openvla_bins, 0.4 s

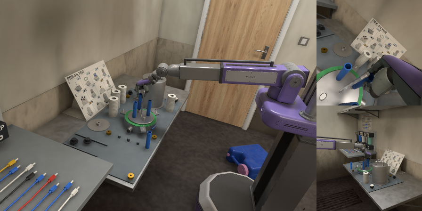R -113 -62 1428, -15 86 49, -93 -29 23, 15, tips 15 32 121, 23 62 123, 7 63 122, -8 28 65, -17 31 57. Base. Camera 1555, 14 -86 -49

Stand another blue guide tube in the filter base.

128 131 130 128 128 128 1 128 128 128 128 128 128 128 128 128 128 128 128 128 128 128 128 128 128
